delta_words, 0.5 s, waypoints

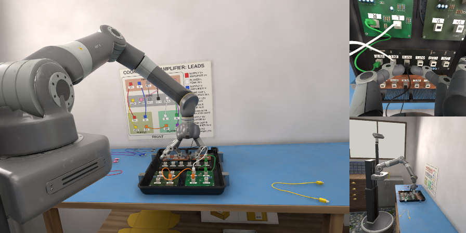R 38 378 874, -4 100 0, -99 -4 13, 13, tips 0 -20 158, 30 125 157, 0 17 160, -30 124 158. Base. Camera 437, -2 19 98, 100 8 0

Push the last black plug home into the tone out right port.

R down 1 tipaway 0 close 13t500507500i500499501m500493500r500501499 B500500500
